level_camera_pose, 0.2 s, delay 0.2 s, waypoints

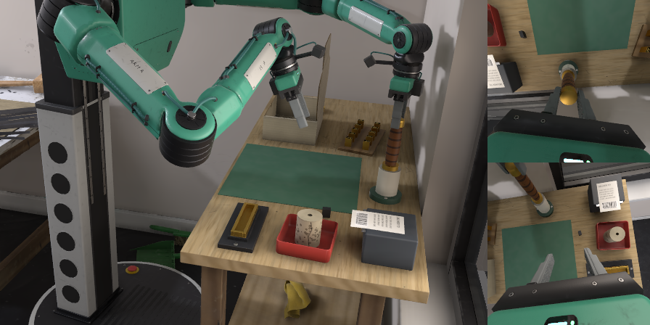R 164 479 1317, 41 91 -7, -17 0 -99, 61. L 409 500 1375, -1 100 1, 45 0 89, 33. Base. Camera 716, 2 42 91, 100 -4 0
R541620579541591493483500401061 L602625594499600501545500589033 B500500500

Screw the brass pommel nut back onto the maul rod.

L602625593500600501598500519024
